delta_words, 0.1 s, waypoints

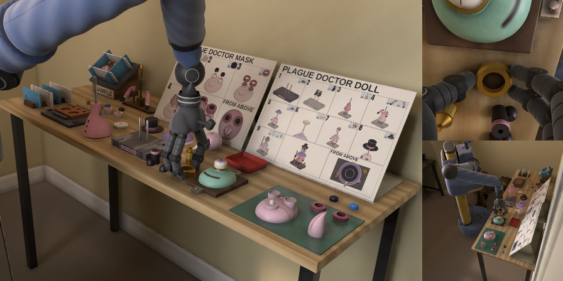R -41 537 1184, 0 100 0, -67 0 -74, 44, tips 0 -34 177, 15 32 178, -15 32 178. Base. Camera 559, 2 36 93, 100 -5 0

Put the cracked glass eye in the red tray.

R right 2 up 36 near 1 tipaway 0 open 12t500495500i500507500m500506500 B500500500
